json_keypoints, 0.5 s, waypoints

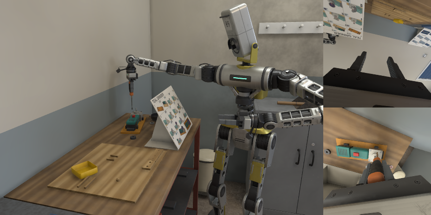R 226 -720 227, 1 -1 -100, -56 -83 0, 29. L 409 46 216, 50 -87 0, 87 50 0, 60. Base. Camera 1433 539 584, -74 -61 -27, -63 77 -1
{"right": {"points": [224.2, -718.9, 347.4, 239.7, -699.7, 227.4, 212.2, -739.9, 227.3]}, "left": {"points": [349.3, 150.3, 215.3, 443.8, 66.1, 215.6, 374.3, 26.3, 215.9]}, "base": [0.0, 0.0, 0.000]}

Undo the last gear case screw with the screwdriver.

{"right": {"points": [238.1, -709.8, 346.8, 248.2, -713.4, 226.8, 228.6, -709.6, 226.7]}, "left": {"points": [348.9, 150.3, 215.7, 443.7, 66.5, 215.6, 374.3, 26.3, 215.9]}}
